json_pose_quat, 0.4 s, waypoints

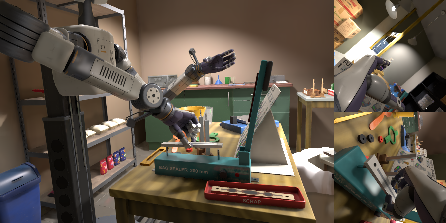R 516 -283 93, 57 -11 -82, 19 98 0, 11, tips 18 28 107, 18 64 108, 7 45 63, -10 43 56, -22 42 51. L 607 51 380, 11 -99 12, -96 -14 -22, 96, tips 15 12 123, 21 -106 124, 4 -106 125, -13 -107 122, -28 -104 102. Base. Camera 572 -985 317, -19 97 -16, 98 18 -6
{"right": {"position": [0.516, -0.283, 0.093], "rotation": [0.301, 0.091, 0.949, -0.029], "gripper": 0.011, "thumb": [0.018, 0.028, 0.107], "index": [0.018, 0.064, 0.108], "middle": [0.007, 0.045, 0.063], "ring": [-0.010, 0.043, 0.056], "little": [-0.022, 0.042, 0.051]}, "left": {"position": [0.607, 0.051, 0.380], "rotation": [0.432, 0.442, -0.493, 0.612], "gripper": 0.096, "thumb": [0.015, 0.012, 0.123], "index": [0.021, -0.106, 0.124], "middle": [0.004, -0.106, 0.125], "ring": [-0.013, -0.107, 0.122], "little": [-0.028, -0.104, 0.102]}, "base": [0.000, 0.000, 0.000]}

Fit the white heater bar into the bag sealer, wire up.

{"right": {"position": [0.518, -0.283, 0.093], "rotation": [0.284, 0.083, 0.955, -0.025], "gripper": 0.000, "thumb": [0.018, 0.038, 0.102], "index": [0.019, 0.053, 0.103], "little": [-0.021, 0.042, 0.051]}}
